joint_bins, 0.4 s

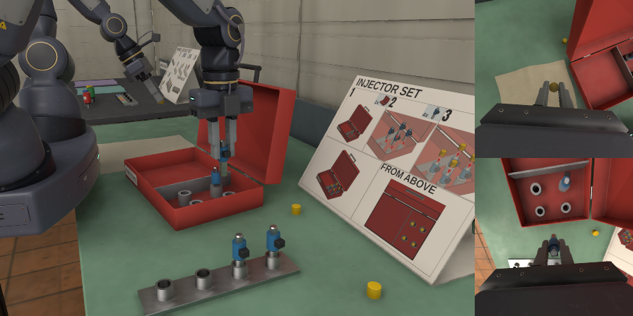R joints 6 35 24 104 -42 56 -67, 450 -145 154, 0 -1 -100, 94 33 0, 21. L joints 4 -9 -22 143 -16 12 -24, 322 308 185, 50 -5 -87, -10 -100 0, 18. Torso joints 568. Base. Camera 364 -840 382, 15 93 -33, 99 -17 -1

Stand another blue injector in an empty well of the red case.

103 165 122 107 117 121 149 25 128 128 128 128 128 128 128 23 128 128 128 128
